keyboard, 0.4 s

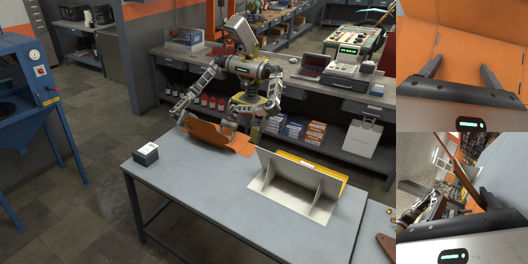R -58 937 1498, 68 -6 -74, -44 77 -46, 79. L 154 1065 1499, -35 81 -47, -80 0 60, 89. Base. Camera 1883, -2 56 83, 100 3 0

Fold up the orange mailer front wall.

R> d24 r7 w29 k6 q3 j15 x6
